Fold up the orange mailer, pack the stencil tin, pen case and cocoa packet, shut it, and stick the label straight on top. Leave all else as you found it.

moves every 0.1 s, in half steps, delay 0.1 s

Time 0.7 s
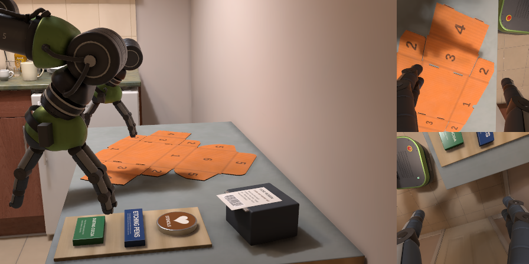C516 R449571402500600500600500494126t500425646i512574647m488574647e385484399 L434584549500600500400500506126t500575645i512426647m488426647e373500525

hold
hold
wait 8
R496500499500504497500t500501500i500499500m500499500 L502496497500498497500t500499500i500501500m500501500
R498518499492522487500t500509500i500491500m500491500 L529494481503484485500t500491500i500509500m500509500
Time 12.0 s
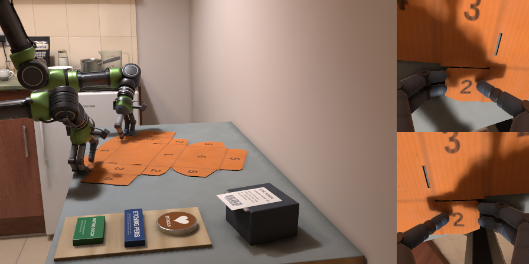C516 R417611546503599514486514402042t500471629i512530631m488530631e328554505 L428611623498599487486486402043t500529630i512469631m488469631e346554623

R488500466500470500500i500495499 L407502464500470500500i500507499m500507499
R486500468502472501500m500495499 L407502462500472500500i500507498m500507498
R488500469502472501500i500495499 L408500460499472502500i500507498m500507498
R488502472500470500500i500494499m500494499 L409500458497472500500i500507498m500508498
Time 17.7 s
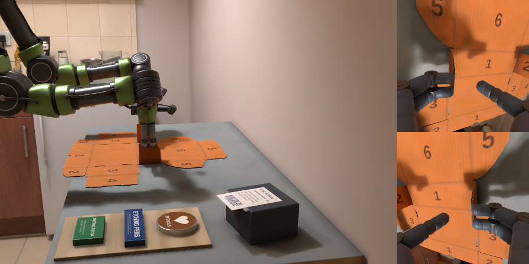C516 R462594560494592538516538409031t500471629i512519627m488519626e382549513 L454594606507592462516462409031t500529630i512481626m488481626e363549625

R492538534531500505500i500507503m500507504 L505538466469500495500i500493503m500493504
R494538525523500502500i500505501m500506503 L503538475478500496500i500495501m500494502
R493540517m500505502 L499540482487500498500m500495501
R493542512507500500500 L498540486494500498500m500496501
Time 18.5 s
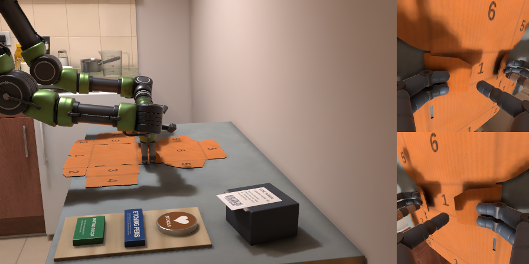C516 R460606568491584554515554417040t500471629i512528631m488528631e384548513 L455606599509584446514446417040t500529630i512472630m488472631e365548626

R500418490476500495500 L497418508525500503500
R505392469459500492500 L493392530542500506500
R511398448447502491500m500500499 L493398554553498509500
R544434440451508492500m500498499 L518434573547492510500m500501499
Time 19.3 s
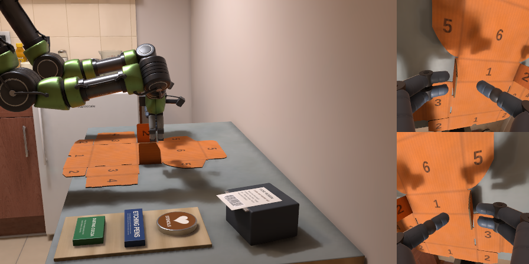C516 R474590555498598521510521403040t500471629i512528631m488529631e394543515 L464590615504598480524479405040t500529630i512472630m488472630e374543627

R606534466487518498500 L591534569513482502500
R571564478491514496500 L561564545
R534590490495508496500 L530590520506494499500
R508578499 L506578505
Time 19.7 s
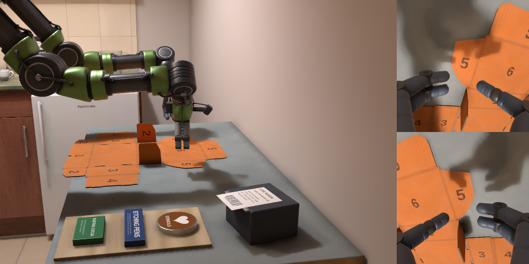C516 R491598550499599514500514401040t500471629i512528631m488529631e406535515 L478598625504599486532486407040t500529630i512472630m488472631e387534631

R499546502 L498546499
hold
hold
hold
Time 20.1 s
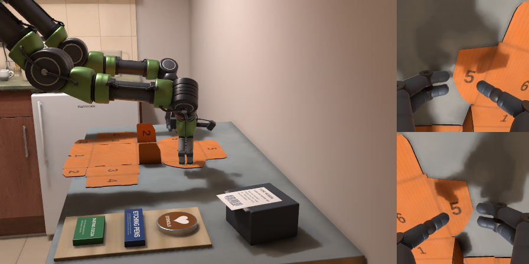C516 R492606550500599514499514401040t500471629i512528631m488529631e407534515 L479606626504599487533486407040t500529630i512472630m488472631e388533631

hold
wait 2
R497496500 L496496499
hold
R496496499
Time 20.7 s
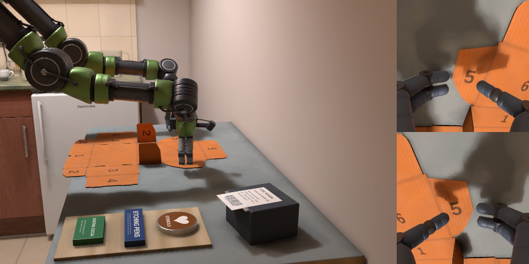C516 R492606550500599514499514401040t500471629i512528631m488529631e407534515 L479606626505599487533486407040t500529630i512472630m488472631e387534631

hold
L498498499
hold
hold
R498516503 L497514498
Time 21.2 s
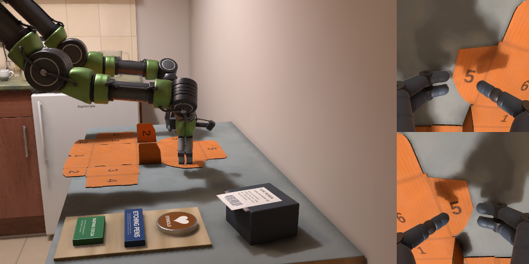C516 R491606550500599514499514401040t500471629i512528631m488529631e407534515 L479606625505599487533486407040t500529630i512472630m488472631e387534631

R496530505 L497530498
R498532506 L498534496
R498522506 L499524494
R497510515 L501510486
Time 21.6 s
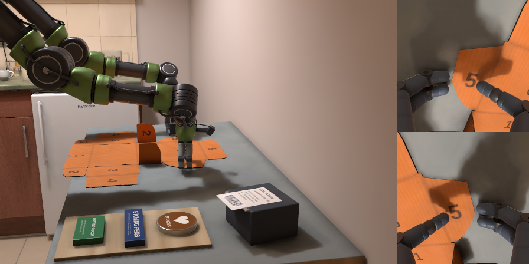C516 R492610551500599514499514401040t500471629i512528631m488529631e409532516 L479611625504599487533486407040t500529630i512472630m488472631e389532631

R492504521 L502502477
R493500522 L501498476
R493498517 L499498482
R493494512m500498500 L498494486
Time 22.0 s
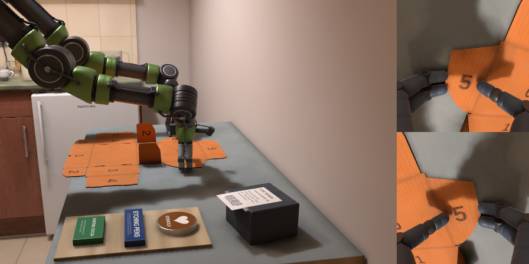C516 R491611554501599513499513401043t500471629i512532631m488532631e409532517 L479611622505599488533487407044t500529630i512468631m488468631e389532630

R493490510i500496499m500496499 L498490489m500505499
R494480508i500494499m500494499 L498480489i500506499
R493470510i500492498m500492498 L498470489498498499500i500508498m500508498
R495460514i500491498m500491498 L498460486i500509498m500509498
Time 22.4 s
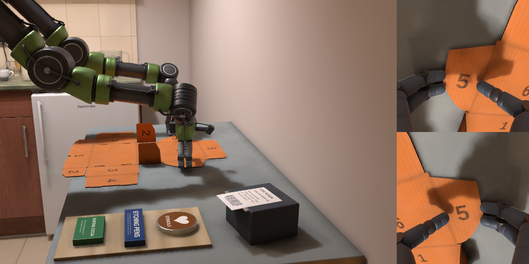C516 R491609554500599513499513401046t500471629i512534632m488534632e407533517 L479609622505599488533487407046t500529630i512467632m488466632e388533629

R493456520i500489497m500490497 L499456482i500510497m500510497
R491454526503498500500m500489497 L501454476497500500500i500511497m500511497
R490454530507500500500i500488497m500488496 L502454470493500500500i500512497m500512496
R490458537516500502500i500488497m500489497 L503458462484500495500i500514496m500501500
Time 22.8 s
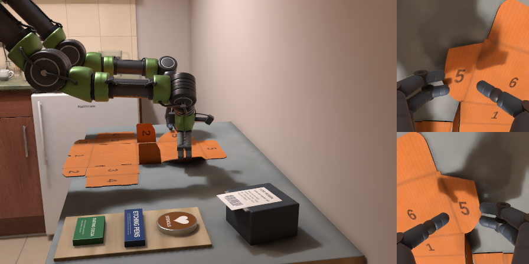C516 R491601557501599514500514401042t500471629i512530630m488530631e405535518 L480601619505599487534486407041t500529630i512466632m488476629e386535628

R488466543526500502500i500489498m500490497 L505464456474502491500i500515496m500497501
R489478549536498502500 L505478452467502488500i500515497m500495502
R489490549540498500500i500495501m500496499 L507490450462502487500
R491500543542500501500i500501502m500504502 L506502455462500487500i500501501
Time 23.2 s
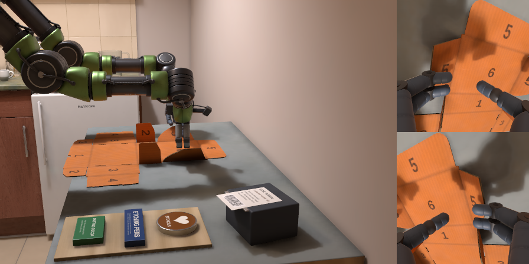C516 R489597565500595531500531405033t500471629i512521628m488521628e404536518 L481597612510595471532469410036t500529630i512480628m488473631e385536628

R489504539539502501500i500506502m500507502 L505504459463498486500i500494502
R487512535534502500500i500507502 L500512463467498488500i500492503
R488518533528500498500m500504501 L500518466473500490500i500493502
R491528526521500498500 L502526474480500493500
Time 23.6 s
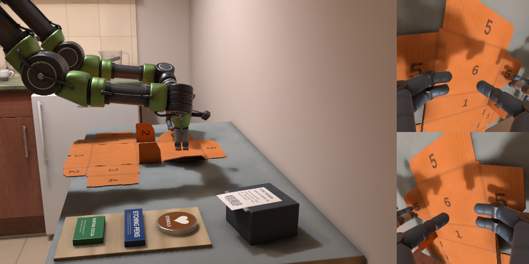C516 R488598571500587549500549413039t500471629i512526631m488527630e404536517 L482598605517587453530450418039t500529630i512474631m488472631e385536629

R496536519513500499500 L501536481489500495500
R495540514507500500500i500501500 L501540486494500498500
R497538510 L500538490
R495526506 L498526493
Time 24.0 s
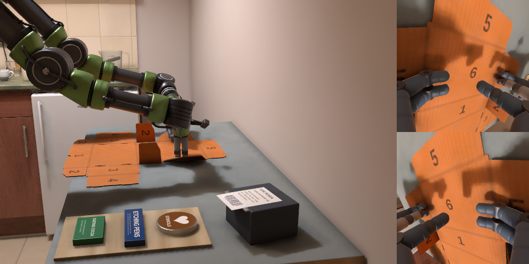C516 R487605574500584554500554416039t500471629i512527631m488528631e408532518 L483605602518584449529446421040t500529630i512472631m488472631e389532629

R496508502498500499500 L498508496
R495476496490500500500 L496472502509500501500
R497442490483500500500 L495440506516500505500
R501414481473500500500 L494414515527500510500
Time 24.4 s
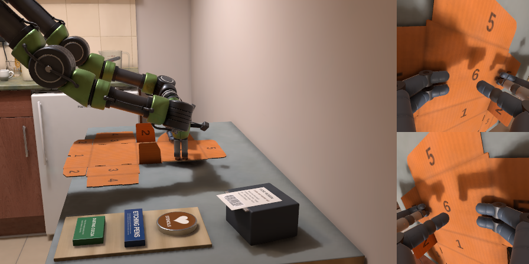C516 R488603574500586551500551414039t500471629i512527631m488528631e406534518 L483603602517586452529449419040t500529630i512472631m488472631e387534628

R504406461456500500500 L488408536543500516500
R493418448447500498500 L475418544553502519500t500506502i500494502m500494502
R454446454457496491500 L442446522548506515500t500514513i500486513m500486513
R411472469475492484500 L406474486536510512500t500513515i500486515m500485515
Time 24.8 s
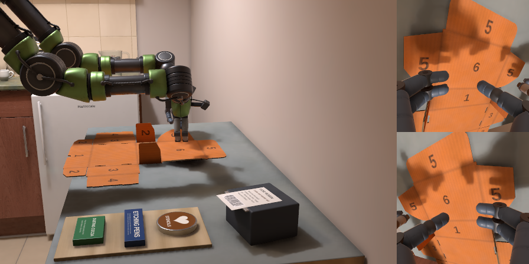C516 R486590567502596528501528404039t500471629i512528631m488528631e400539519 L479590608509596475531474409050t500534633i512467634m488467634e383538625

R378490480487488481500 L379494459529514508500i500490512
R365494485494486478500 L367498448525516506500t500505505i500496505m500496505
R363496487495484476500 L364500445522516507500t500502502
R363500487497484478500 L370506444522516507500
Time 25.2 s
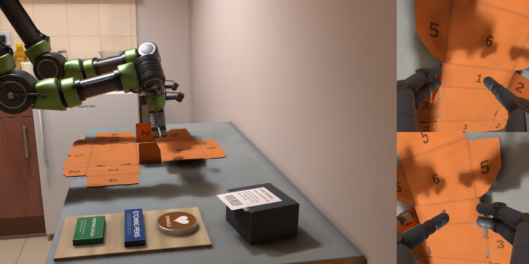C516 R466589564512597522511521403039t500471629i512528631m488528631e377550516 L458589601504599490524490404072t500545645i512456646m488456646e366548619

R367504489497486478500 L380522447520514507500
R367510492497488478500 L395544450515512506500
R369520493499492477500 L413574456
R368532495501496478500 L436590463
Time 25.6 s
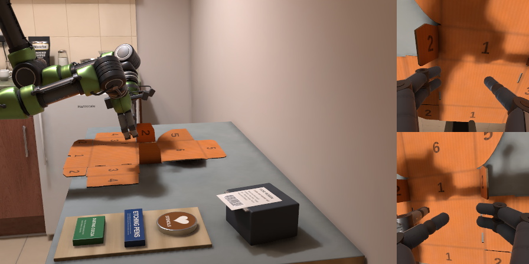C516 R444590562523595522521517404039t500471629i512528631m488528631e353556510 L440596593500600500518500402072t500545645i512456646m488456646e352553616

R370540494504498478500 L459580478
R370542494505500476500 L481558489
R372542496505500476500 L495540496
R372544496505500476500 L498530499
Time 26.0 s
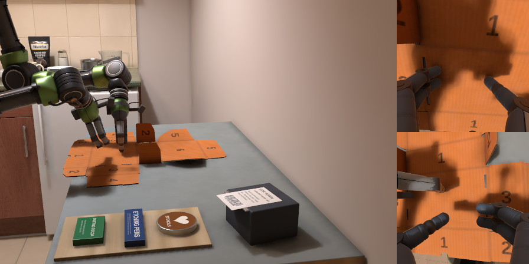C516 R423597562536590524523516404039t500471629i512528631m488528631e327553501 L435607590500600500517500401072t500545645i512456646m488456646e347554616

R372544496505500476500
R372544496505500476500 L497518500
R372546496505500476500 Li500501501m500501501
R386540493504500478500
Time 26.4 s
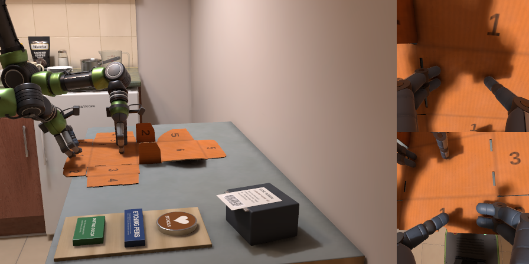C516 R402604562548584526526515404039t500471629i512528631m488528631e309544484 L436607590500600500517500401072t500545645i512455646m488455646e347554616

R423528493 Lt500501500
hold
Lt500501501i500502501
Lt500502501m500502501
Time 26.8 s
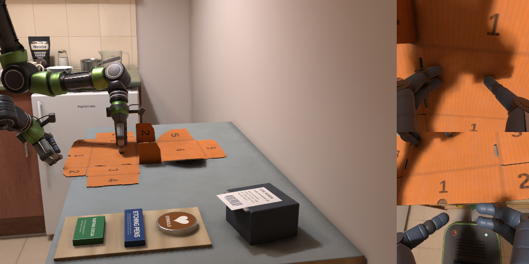C516 R392608561553581526526514405039t500471629i512528631m488528631e309540471 L436607590500600501517501402072t500544645i512455646m488455646e347554616

hold
Li500503501
hold
Lm500502502
R504500501 Lt500502501
hold
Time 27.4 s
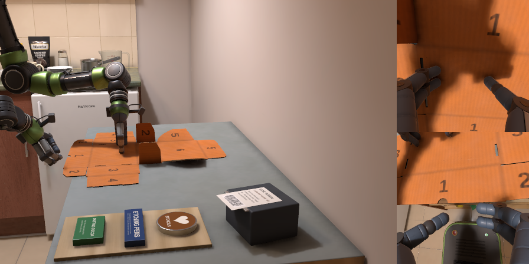C516 R392608561553581527526514405039t500471629i512528631m488528631e309540472 L435607590500600501517501402072t500545645i512456647m488456646e347554616

Lm500502501
hold
hold
R502524501500498500500
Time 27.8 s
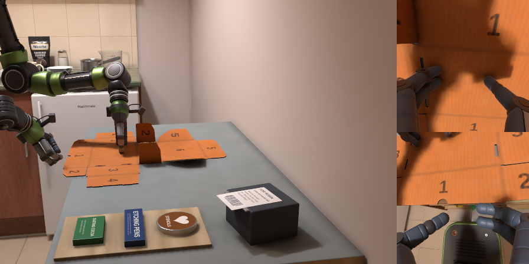C516 R392608561553581527526514405039t500471629i512528631m488528631e309540472 L435607590500600501517501401072t500545646i512456647m488456647e347554616

R502550501
R502568501500498500500 Lt500503500
R502568501500498500500 Li500503500
R510544503
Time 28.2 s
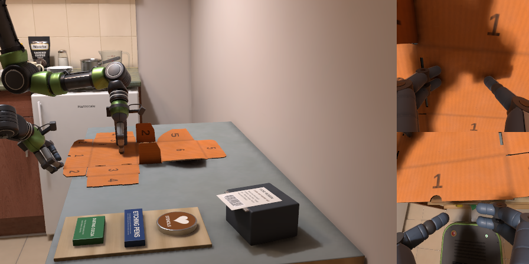C516 R393617561553580527528514405039t500471629i512528631m488528631e310542474 L435607590500600501517501402072t500545646i512456647m488456647e347554616

R519514504
R522492504 Lm500502500
R519482504
R515474503
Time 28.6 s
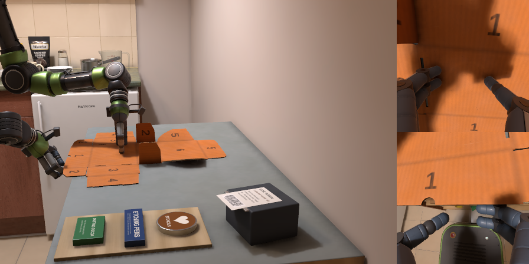C516 R395618562553581527528514405039t500471629i512528631m488528631e310543478 L435607590500600501517500401072t500545646i512456647m488456646e347554616

R512464501
R513454502 Lt500502500
R519448504
R527444507
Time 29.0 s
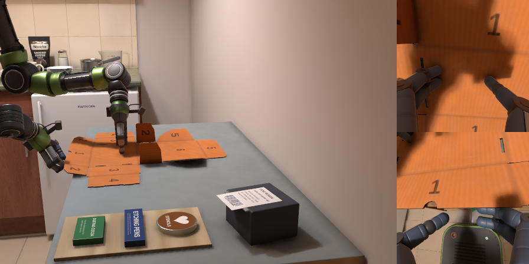C516 R397611562552581527527515405040t500471629i512529631m488528631e309543478 L436607590500600501518500402072t500546645i512456646m488456646e347554616

R536444509 Lm500501501
R543448509 Lt500501500
R549454511
R553462512
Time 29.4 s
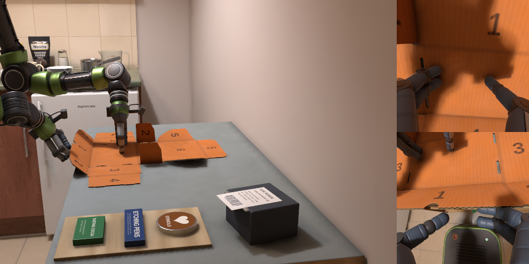C516 R403603563553581528527515405040t500471629i512529631m488528631e309544483 L436607590500600501518501402072t500546645i512456646m488456646e347554616

R556468511i500498499
R558478512
R559484514
R561494512498498503500
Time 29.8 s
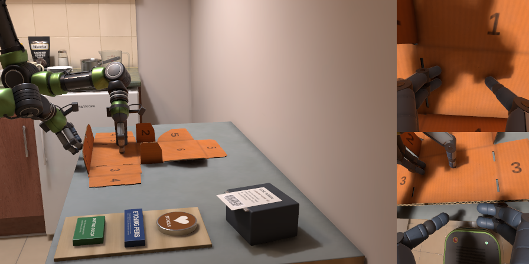C516 R411599564552581527527514405040t500471629i512528630m488528631e313548489 L436607590500600501518501402073t500546645i512456646m488456646e347554616

R561502512497498508500
R556510511498498513500 Lt500500501
R549514511497500515500 Lm500500501
R539518508497500515500i500500501
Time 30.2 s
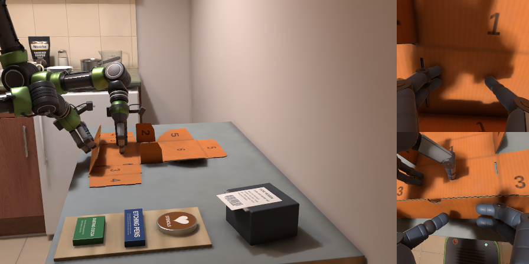C516 R420600566548584527527515405039t500471629i512527629m488528631e321552496 L436607590500600501518501402072t500546645i512456646m488456646e347554616

R530516507498500513500 Lt500499500
R519512504i500501502 Li500502501
R507502500t500499500i500503502m500502500
R484472491503510500500i500504502 Lm500500502
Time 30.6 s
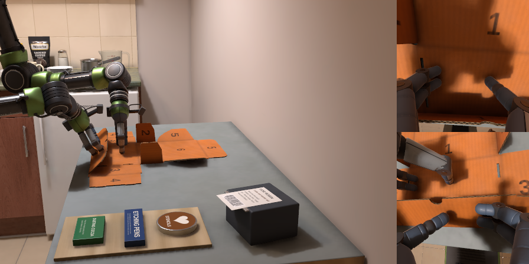C516 R423602567543587526526515405039t500471629i512526629m488528631e326553499 L436607590500600501518501402072t500546645i512456647m488456646e347554616

R465440480507522498500t500498500i500506502m500502500
R460430463511540508500i500506502
R468438449516556519500 Lm500500501
R477462436518566526500i500503501 Li500502500
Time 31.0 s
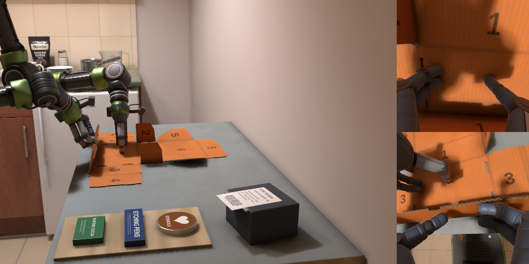C516 R417592561544587522507521402044t500469629i512531631m488530631e317550494 L436607590500600501518501402072t500546645i512456647m488456647e347554616

R482484430518570526500
R483498425518572526500i500499499 Lt500499501
R482504423518574526500i500498499
R482506423518574526500
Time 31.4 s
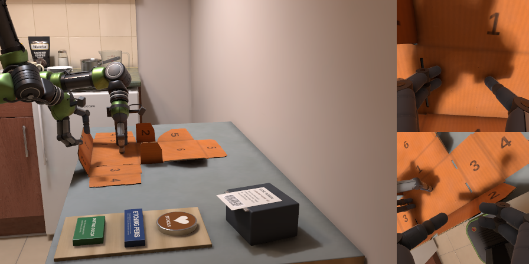C516 R414591549538591515464529411044t500469629i512531631m488530631e307546492 L436607590500600501518501402072t500545646i512456647m488456647e347554616

R483506425517570525500 Lt500498500
R489504447513550517500
hold
Lm500500501
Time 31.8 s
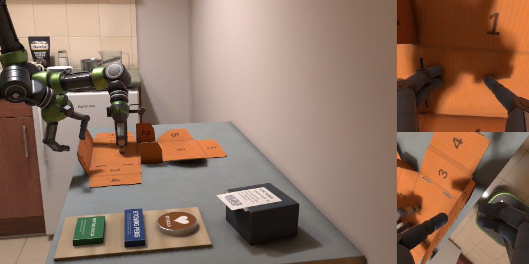C516 R412592539532594511435530430044t500469629i512530631m488530631e301543494 L436607590500600501518501402072t500545645i512456647m488456647e347554616

hold
hold
R542492503497484500500 L496488502
R585482505494468501500t500503499i500497499m500498499 L503460502i500503500
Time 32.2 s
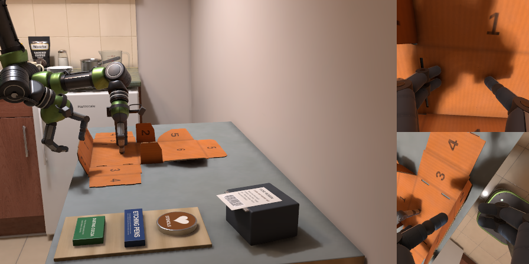C516 R413592539531594511436530429044t500469629i512530631m488530631e302543495 L435607590500600501518501402071t500545645i512456647m488456647e347554616

R620472506493454500500t500502500i500498500m500498500 L544450505498500499500i500501500
R630470506492448497500t500504499i500497499m500497499 L591454507498498499500t500501500i500499500m500500499
R631472507494448498500t500500501i500500501m500500501 L625470509498496499500
R632480510496450499500i500499500 L636482510500494500500
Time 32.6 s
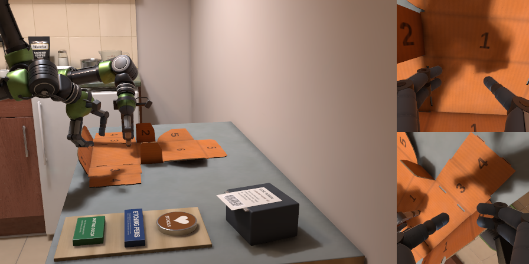C516 R433587540528595515457527414039t500472629i512528630m488528630e325554506 L447600591500600500518500402071t500544646i512457647m488456647e358551615

R631490514499456502500m500500501 L636504518
R629500520500460503500 L627524523
R628506524502464504500 L598536522
R629508527502464504500 L564536517
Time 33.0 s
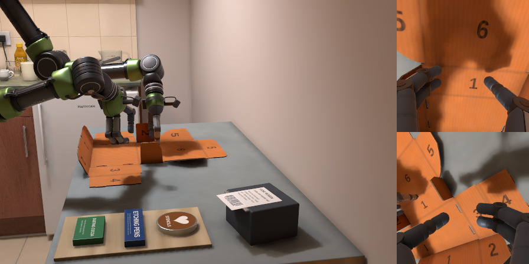C516 R455587543522595521479526406040t500471630i512528630m488528631e354556509 L469603593499600500520500402071t500545645i512457647m488456646e379541615

R629510527502464504500 L532534511
R627512526502466504500 L511530505
R622526527503472502500 L502522501
R614542527505478504500
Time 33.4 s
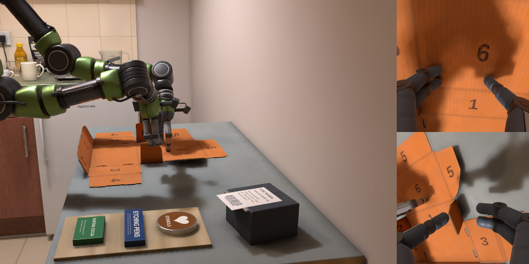C516 R477590548515595526497527404040t500471630i512528630m488528631e382549511 L473607595500600501520500402072t500545645i512456646m488456646e384537615

R606560525506484505500
R597568524506488505500
R570574519505494504500
R537576514 Lt500501500
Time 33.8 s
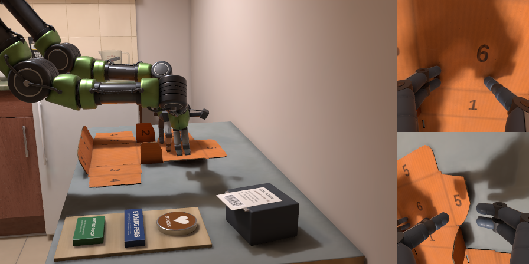C516 R493600552510595531505531405040t500471630i512528630m488528631e404536512 L473607595500600501520500402072t500544645i512456646m488455646e384537615

R509562514
R496540519500500500500 Lm500501501
R492518529 Lm500502501
R491506536 Lt500502501
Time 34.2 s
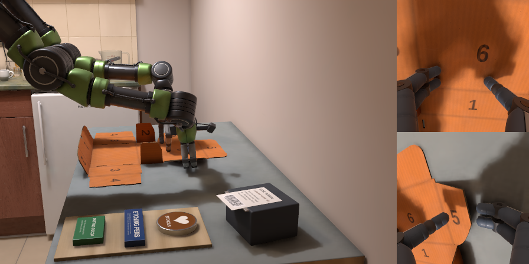C516 R494608555510594531505531405040t500471630i512528630m488528631e408533514 L473607595500600501521501402072t500544645i512456646m488455646e384537615

R490496537
R492484534
R492476531
R494468528503500500500
